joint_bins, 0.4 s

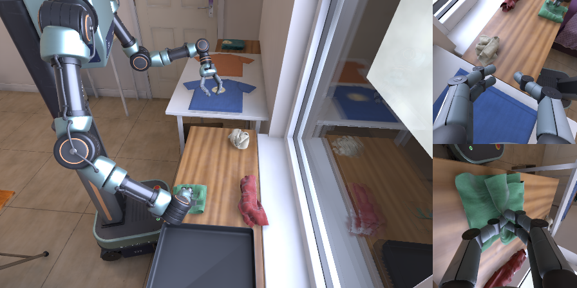R joints -11 37 61 93 -70 -121, 329 -381 43, 20 68 -71, 14 69 71, 0, tips 0 -5 146, 12 7 147, -12 6 147. L joints 16 5 86 44 -93 14, 528 122 211, 11 -63 -77, -99 -16 0, 30, tips 0 24 146, 12 -23 147, -12 -23 147. Torso joints 826. Base. Camera 310 -978 846, 16 73 -66, 98 -20 1

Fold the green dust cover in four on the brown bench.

142 123 98 132 120 106 0 128 128 128 128 128 128 128 128 128 128 128 128 128 128 128 61 128 128 128 128 128 128 128 128 128 128 128 128 128
